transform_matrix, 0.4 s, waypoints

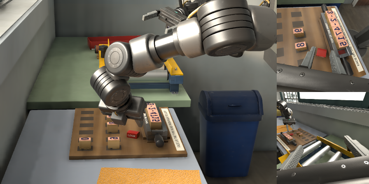R 515 -301 219, 67 73 -13, 73 -62 30, 110. L 574 242 50, -21 -67 -71, -95 30 0, 39. Base. Camera 516 1310 512, 4 -94 -33, -100 -5 2
right matrix: -0.136 0.728 0.672 0.515 0.292 -0.619 0.729 -0.301 0.947 0.296 -0.128 0.219; gripper: 0.110
left matrix: -0.212 -0.955 -0.208 0.574 -0.676 0.297 -0.675 0.242 0.706 -0.002 -0.708 0.050; gripper: 0.039
base: 0.000 0.000 0.000

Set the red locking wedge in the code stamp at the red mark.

left matrix: -0.212 -0.955 -0.208 0.573 -0.676 0.297 -0.675 0.242 0.706 -0.002 -0.708 0.017
